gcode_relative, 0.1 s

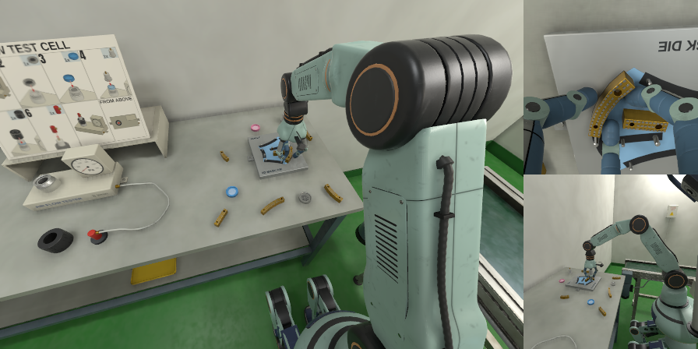R 521 -25 854, 0 -2 -100, 54 84 -2, 32, tips 0 -23 146, 21 12 147, -21 12 147. Base. Head -14 52. Camera 62 192 1364, 60 -15 -79, -24 -97 0

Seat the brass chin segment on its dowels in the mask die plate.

G91 G1 X-0.1 Y0.0 Z4.3 A0.0 B0.0 C0.0 S42.0
M100 (thumb) 0.0 -3.1 0.0
M100 (index) 2.3 1.3 -0.3
M100 (middle) -2.1 1.0 0.0
